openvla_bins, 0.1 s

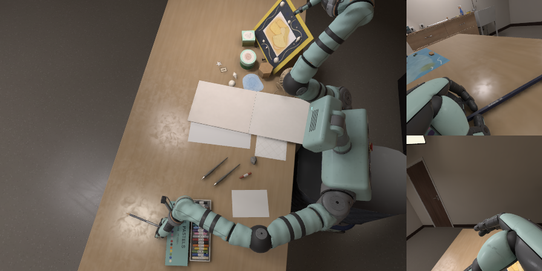R 313 -449 936, -87 7 49, 15 -91 39, 81, tips 13 -10 103, 18 89 104, 3 90 105. L -183 382 1163, -40 20 90, 36 -86 35, 3, tips 16 -27 89, 16 -47 90, 5 -37 55. Camera 1971, -3 -39 -92

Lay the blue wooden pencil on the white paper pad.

128 128 128 128 128 128 255 128 128 128 128 128 128 128 128 128 127 127 128 128 128 128 26 128 128 128 128 127 128 128 128 128
